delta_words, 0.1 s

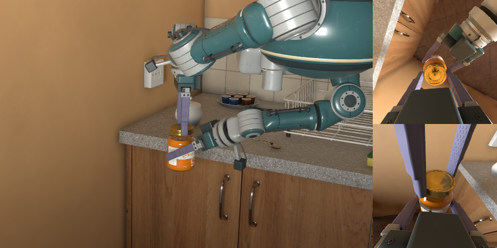R -2 476 1393, -70 50 51, 59 0 80, 70. L 2 409 1392, 0 100 0, 14 0 -99, 59. Camera 526, 1 28 96, 100 -3 0

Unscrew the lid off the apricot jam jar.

R up 1 away 1 tipaway 0 close 10 L up 1 near 1 ccw 31 close 10
